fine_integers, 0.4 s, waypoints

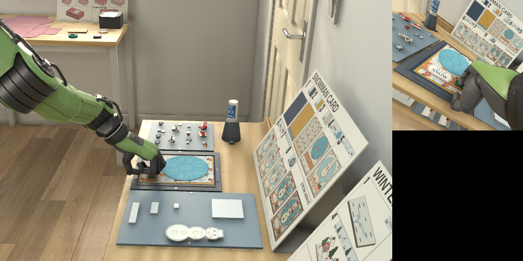R 266 -573 3, 4 -3 -100, -3 -100 3, 10, tips 18 29 107, 18 64 107, 6 44 74, -10 40 66. Base. Camera -744 -667 645, 89 -3 -45, -2 -100 2
26564,-57329,271,31104,-449,566,1029,1765,2861,10654,1768,6413,10702,580,4368,7373,-1034,3980,6594,0,0,0

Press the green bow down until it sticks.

26494,-57296,3468,30775,314,1702,1113,1757,2823,10661,1678,6550,10995,571,4381,7397,-1037,4061,6522,1,0,-2
